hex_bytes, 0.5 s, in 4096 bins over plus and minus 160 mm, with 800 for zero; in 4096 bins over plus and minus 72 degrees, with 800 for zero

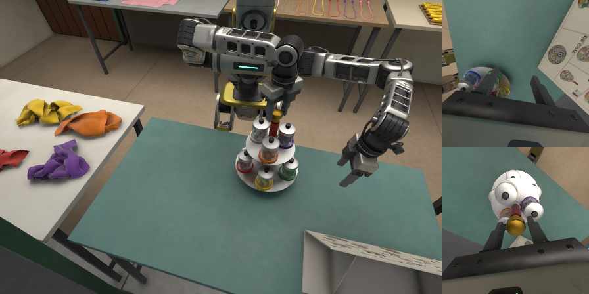R 166 520 578, 1 100 0, 87 0 50, 48. L 365 630 429, -17 99 4, -21 1 -98, 68. Base. Camera 832, -1 76 65, 100 2 0

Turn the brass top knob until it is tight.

7FC7FB8067F780A19F8F4800800800800800800619800800800
